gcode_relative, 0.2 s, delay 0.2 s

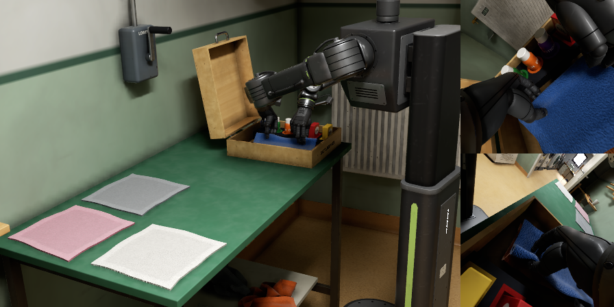R 407 -107 865, 1 -3 -100, -19 98 -3, 17, tips 13 24 104, 20 54 105, 5 54 105, -8 33 54, -19 33 47. L 543 -81 866, -4 24 -97, -18 95 24, 19, tips 12 -24 105, 20 -54 105, 5 -55 105, -8 -34 55, -18 -33 48. Base. Camera -711 1574 1532, 62 -71 -33, -76 -65 -4

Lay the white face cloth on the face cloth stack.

T1 G91 G1 X0.4 Y0.1 Z0.8 A-0.4 B0.0 C0.0 S24.0
T1 M100 (little) 0.8 -1.0 1.6
T2 G91 G1 X0.0 Y0.0 Z0.0 A-0.6 B-0.2 C0.0 S24.2
T2 M100 (middle) 0.0 -1.1 0.4
